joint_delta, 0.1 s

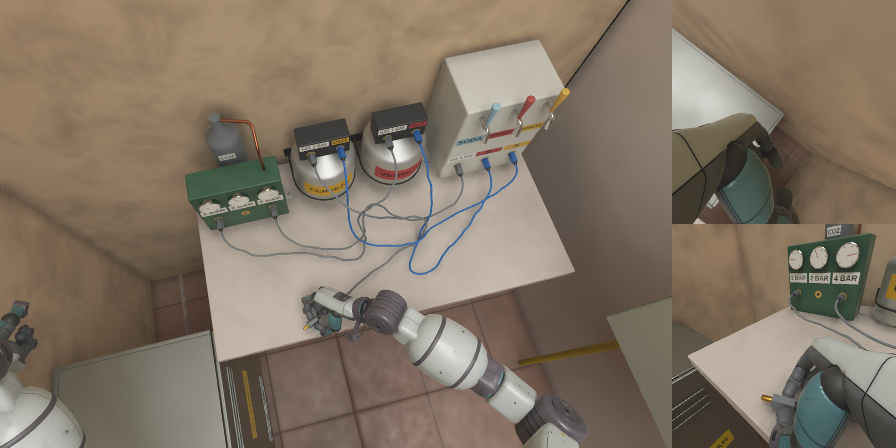R joints 4 39 -7 110 55 -50 27, 559 -249 -1, 2 58 -82, 100 -3 0, 5, tips 25 38 132, 27 72 134, 9 54 91. L joints 61 12 -12 80 17 -107 143, 895 231 304, 68 -44 -58, 28 -58 77, 16, tips 24 -32 133, 25 -84 135, 9 -54 93. Torso joints 560. Base. Camera 363 -176 1243, 29 -23 -93, -63 -78 0

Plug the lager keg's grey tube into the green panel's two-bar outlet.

R500499500498501502498495t502523490i505480488m500500496 L501500500499500501500500t500500500i500500500m500500500 B500500500
